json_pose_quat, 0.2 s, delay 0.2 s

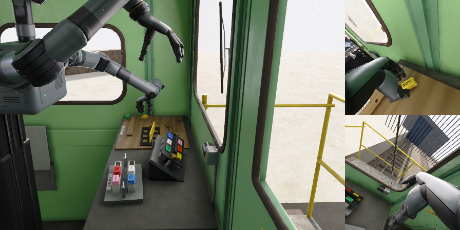R 562 -151 519, 0 0 -100, 100 0 0, 96, tips 17 -13 122, 29 106 123, 6 107 125, -18 107 121. L 379 709 64, 6 15 -99, 91 -41 0, 33, tips 17 -22 124, 26 -72 125, 6 -71 124, -13 -40 67. Base. Camera 655 -1095 639, -5 95 -31, 100 6 1
{"right": {"position": [0.562, -0.151, 0.519], "rotation": [0.000, -0.707, -0.707, 0.000], "gripper": 0.096, "thumb": [0.017, -0.013, 0.122], "index": [0.029, 0.106, 0.123], "middle": [0.006, 0.107, 0.125], "ring": [-0.018, 0.107, 0.121]}, "left": {"position": [0.379, 0.709, 0.064], "rotation": [0.044, -0.836, -0.542, -0.066], "gripper": 0.033, "thumb": [0.017, -0.022, 0.124], "index": [0.026, -0.072, 0.125], "middle": [0.006, -0.071, 0.124], "ring": [-0.013, -0.040, 0.067]}, "base": [0.000, 0.000, 0.000]}

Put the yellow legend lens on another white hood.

{"right": {"position": [0.561, -0.152, 0.519]}, "left": {"position": [0.380, 0.709, 0.064], "rotation": [0.046, -0.837, -0.541, -0.068], "ring": [-0.013, -0.040, 0.066]}}
